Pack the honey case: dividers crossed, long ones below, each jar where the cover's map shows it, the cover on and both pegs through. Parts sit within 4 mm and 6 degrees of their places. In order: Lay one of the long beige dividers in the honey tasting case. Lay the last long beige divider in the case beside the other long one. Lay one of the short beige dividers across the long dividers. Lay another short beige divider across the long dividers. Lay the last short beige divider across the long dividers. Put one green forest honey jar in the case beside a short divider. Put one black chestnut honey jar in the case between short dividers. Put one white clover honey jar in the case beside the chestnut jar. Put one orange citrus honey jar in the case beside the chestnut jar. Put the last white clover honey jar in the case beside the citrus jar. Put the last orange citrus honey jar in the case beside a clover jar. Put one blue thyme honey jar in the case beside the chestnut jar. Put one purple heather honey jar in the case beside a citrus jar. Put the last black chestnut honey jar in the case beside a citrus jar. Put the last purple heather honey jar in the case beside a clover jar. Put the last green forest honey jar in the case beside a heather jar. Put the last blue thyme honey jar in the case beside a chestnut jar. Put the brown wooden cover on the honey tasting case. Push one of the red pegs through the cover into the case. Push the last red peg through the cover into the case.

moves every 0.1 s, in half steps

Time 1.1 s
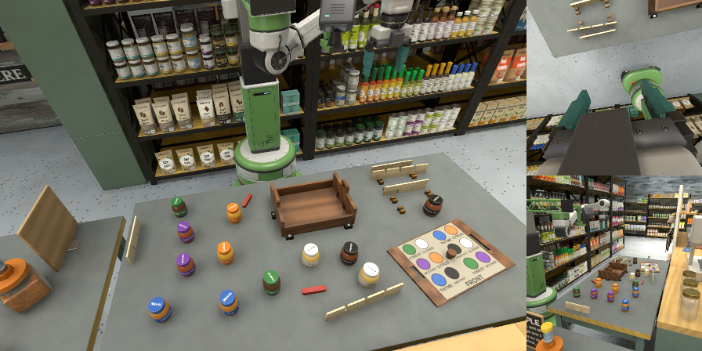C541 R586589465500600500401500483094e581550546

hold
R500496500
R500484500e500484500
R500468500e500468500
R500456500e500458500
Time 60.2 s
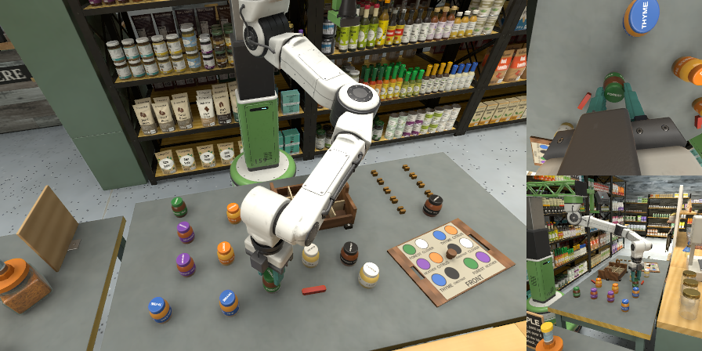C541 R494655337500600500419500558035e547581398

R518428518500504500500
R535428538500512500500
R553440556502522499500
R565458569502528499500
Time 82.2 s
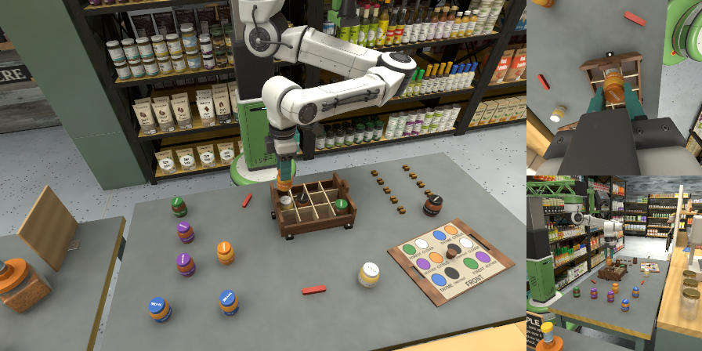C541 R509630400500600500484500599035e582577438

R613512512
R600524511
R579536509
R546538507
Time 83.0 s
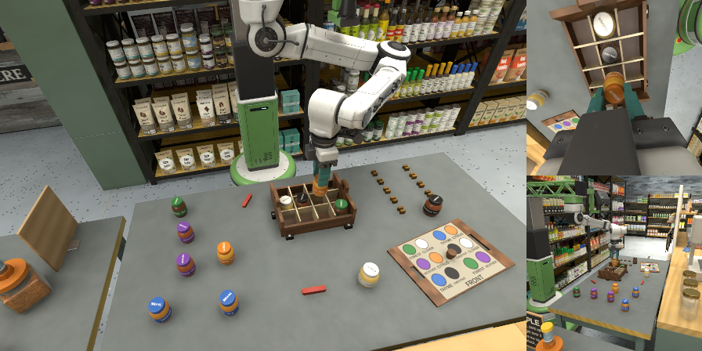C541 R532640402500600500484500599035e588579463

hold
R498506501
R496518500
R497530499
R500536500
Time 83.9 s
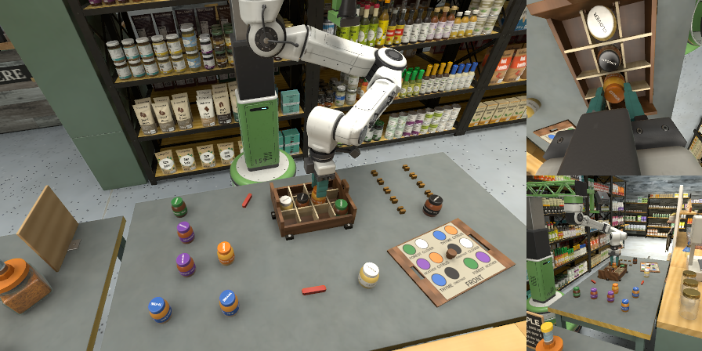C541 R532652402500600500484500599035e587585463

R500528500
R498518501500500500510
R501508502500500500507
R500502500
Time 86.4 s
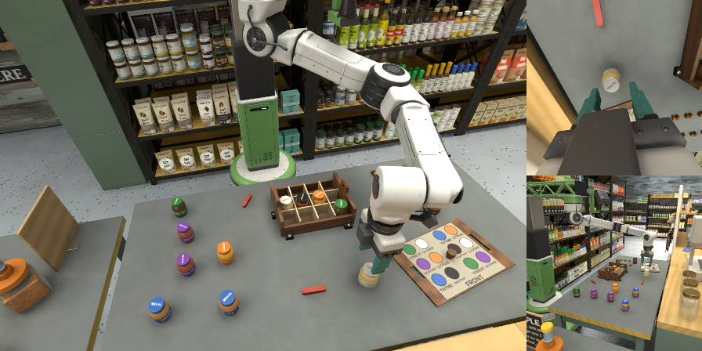C541 R553649340499600500484500599054e572579420

R506512489
hold
hold
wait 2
R500500500
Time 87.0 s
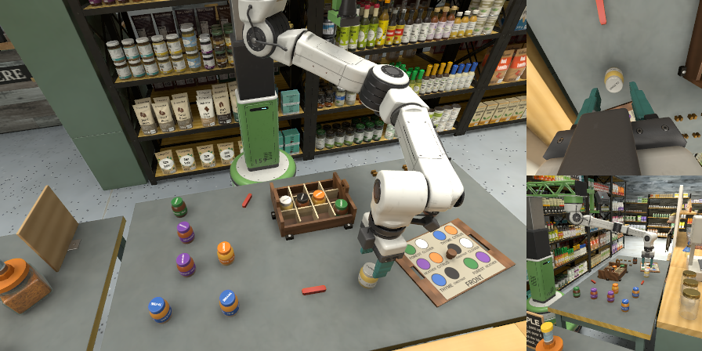C541 R554650339500600500484500599054e571580420

R500502500
R500510500
R500520500
R500530500
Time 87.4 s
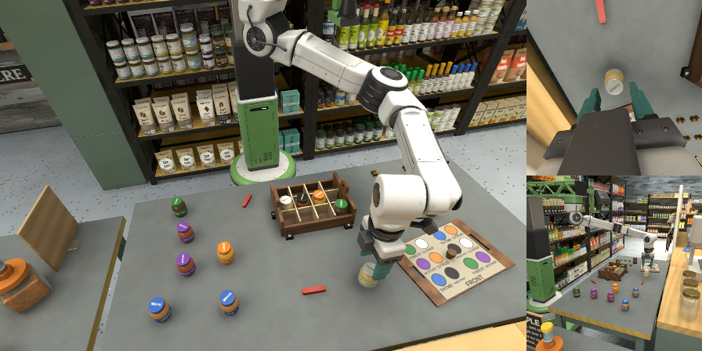C541 R554654339500600500484500599054e570581419

R502534499500500500460
R503528501500500500460
R500518500500500500460
R500508500
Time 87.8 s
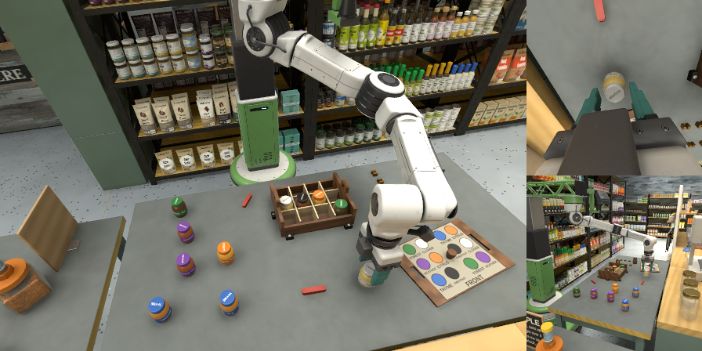C541 R554659339500600500484500599049e569584419

hold
R501500502500500500460
R501500502500500500464
hold
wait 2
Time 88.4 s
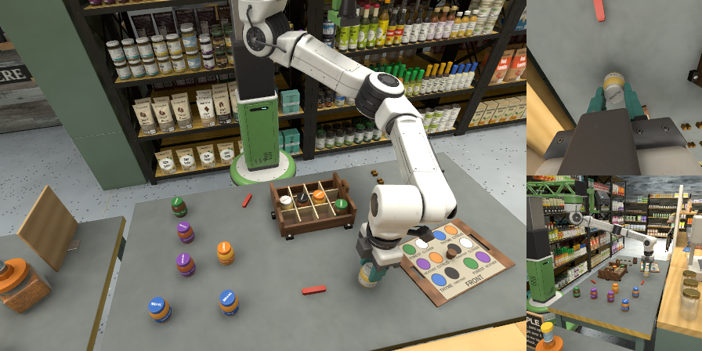C541 R554659339500600500484500599035e569585419

R500484500
R499466503
R491448521
R480442545e535472538
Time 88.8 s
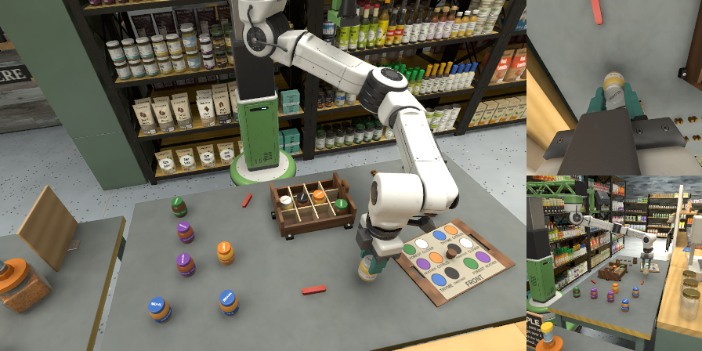C541 R553652342500600500484500599035e571582421

R469450573e544474553
R463460593
R457468606
R455470607
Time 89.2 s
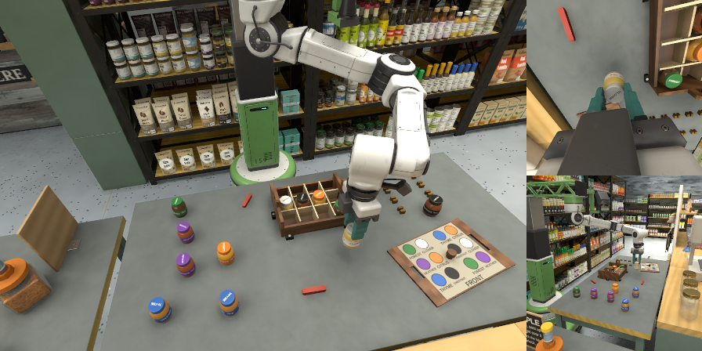C541 R545644362500600499484501599035e580579434

R455472607e530490568
R456472604
R460476598
R464484586
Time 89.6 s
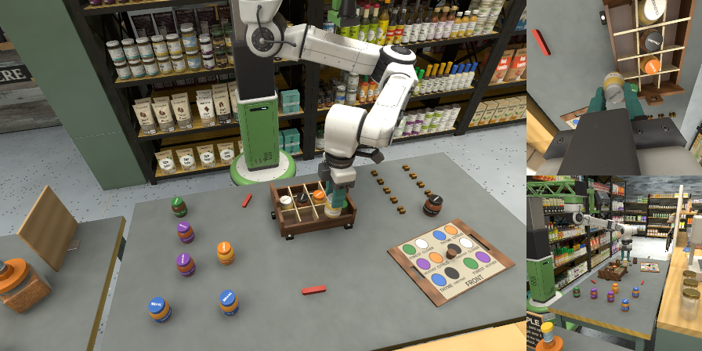C541 R537639383500600499484501599035e586578448

R473496561
R484506535
R493508514
hold
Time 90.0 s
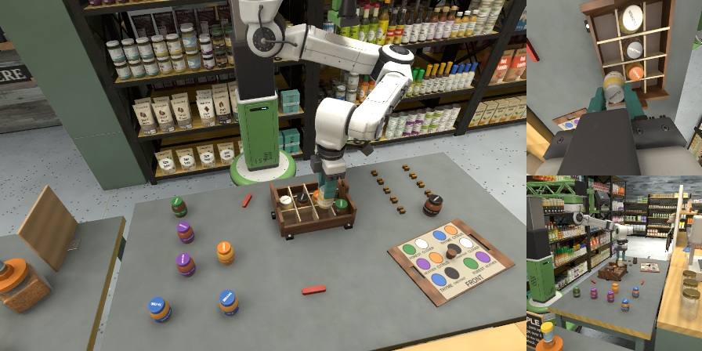C541 R534640389500600500484500599035e587579453

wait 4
R500500500
hold
hold
hold
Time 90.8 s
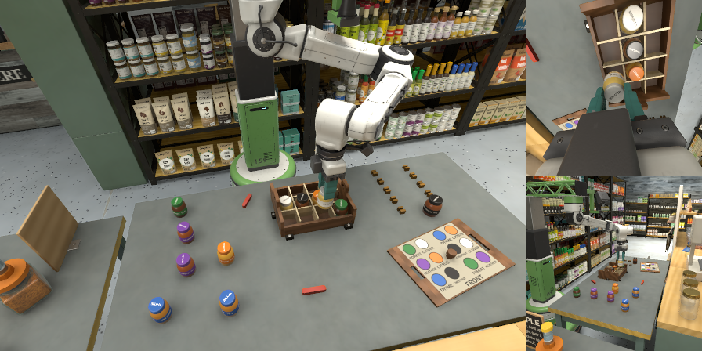C541 R534640389500600500484500599035e587579453

R500510500
R498522501
R498532501
R501536502
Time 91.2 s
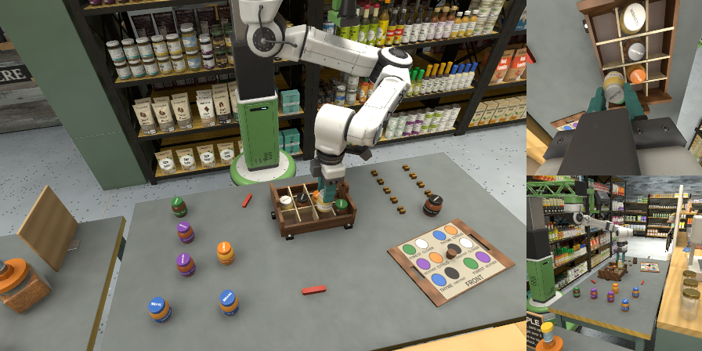C541 R534644389500600500484500599035e586582453

R501538502e496512502
R500538500
R500538500
R498536501
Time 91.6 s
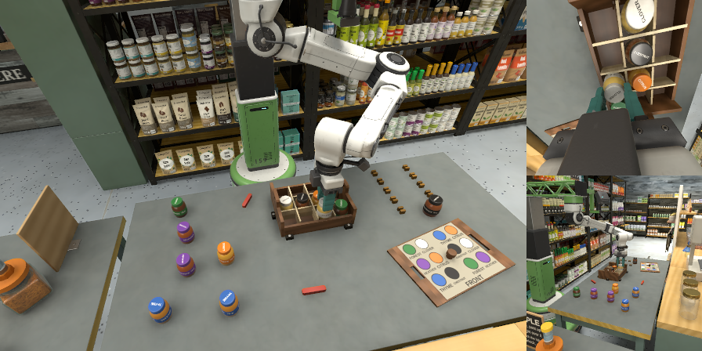C541 R534653389500600500484500599035e585585454

R498526501
R500518500500500500510
R500508500500500500507
R500502500
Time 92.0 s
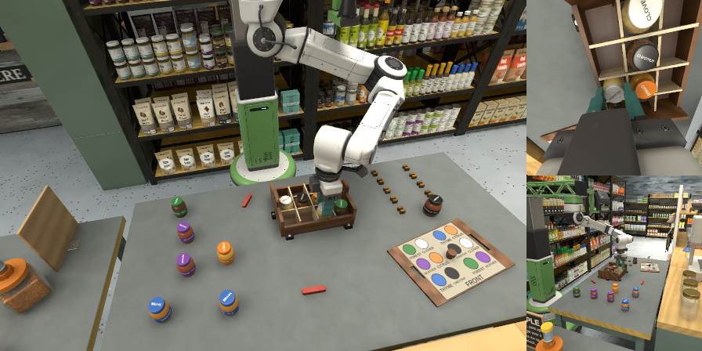C541 R534657389500600500484500599035e584588454

hold
hold
hold
hold
hold
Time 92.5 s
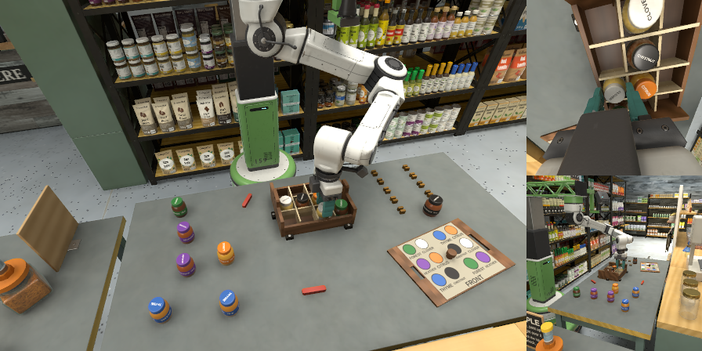C541 R534657389500600500484500599042e584588454

R500484500
R497466499500500500512
R482450492
R459444484
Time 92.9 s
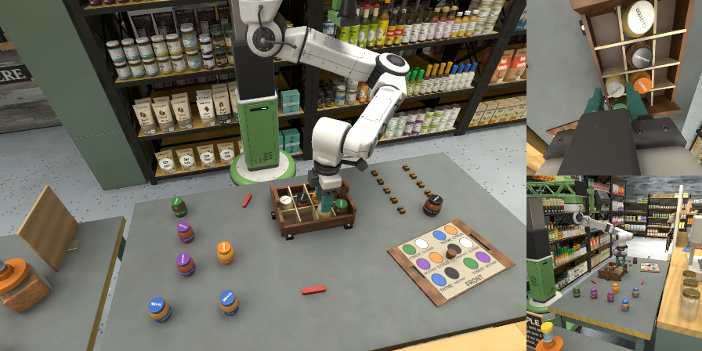C541 R532650388500600500484500599042e585585453

R430454471
R408472460
R396492456e454504393
R393502455e443508394
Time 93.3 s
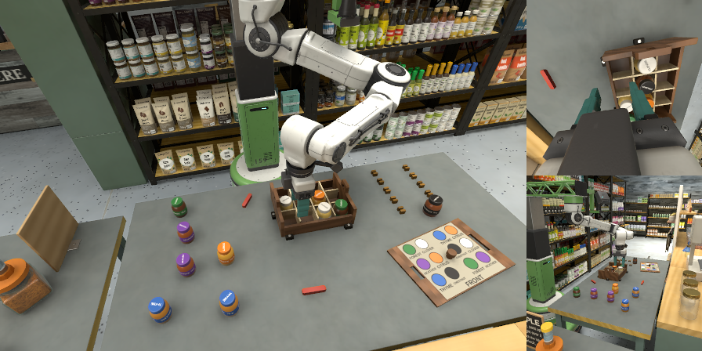C541 R512645380500600500484500599054e578584434

R393504455
R393506455
R395506454
R395506454
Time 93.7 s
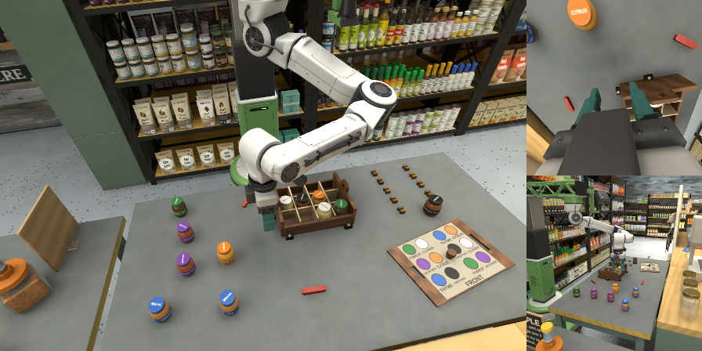C541 R490646371500600500484500599054e563588414

R393504455
R395506454e410500427
R403510460e414496438
R418512464
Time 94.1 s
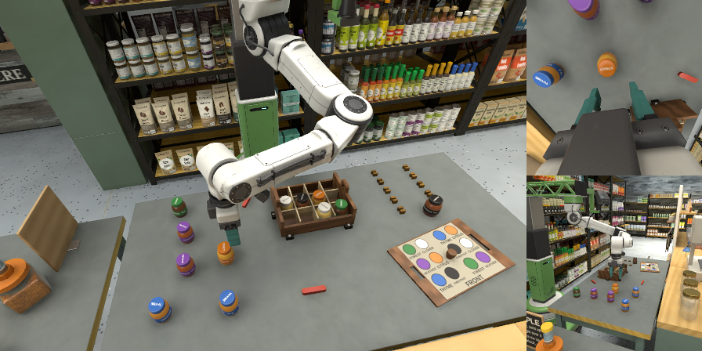C541 R468648362500600501484499599054e545588399

R445516477
R471516486
R489510494
hold
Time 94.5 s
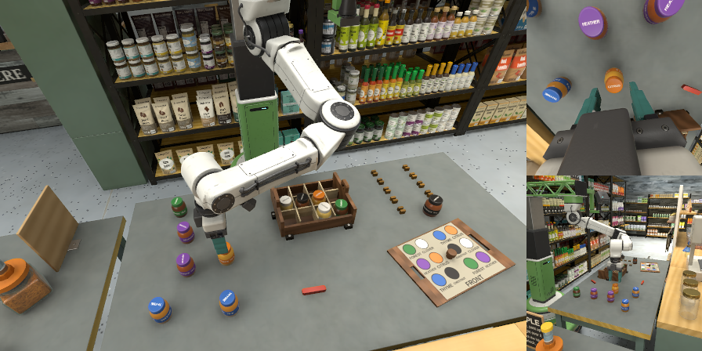C541 R462651359500600500484500599054e537590395

hold
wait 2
R500508500
R502520499
R502530499
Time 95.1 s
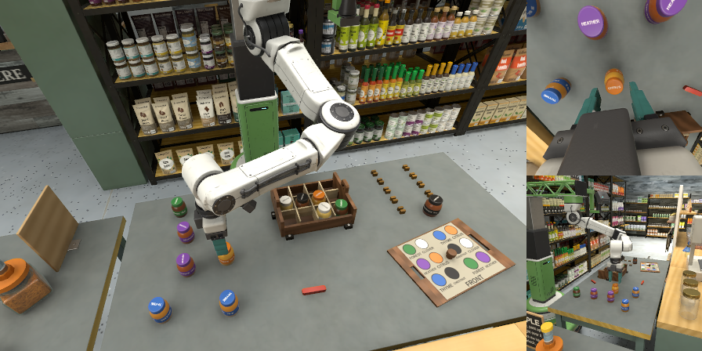C541 R463653359500600500484500599054e537591396

R502534499499500498460
R501530502499500498460
R501520502500500500460
R500508500500500500460
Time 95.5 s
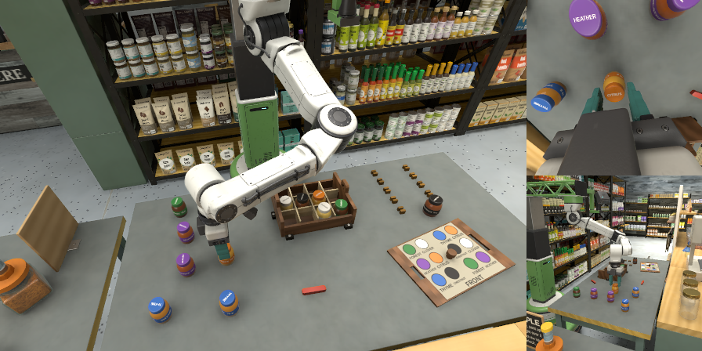C541 R463658359500600500484500599046e536594397

R500502500500500500460
hold
hold
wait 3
R500484500
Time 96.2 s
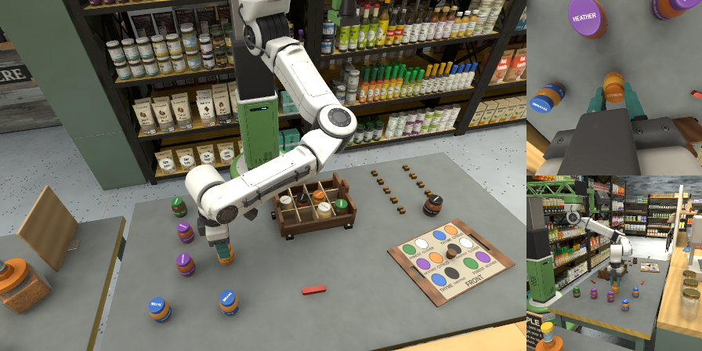C541 R463659359500600500483500599035e536594397

R503468501
R517446510
R535432522e542466507
R559432534e563466522
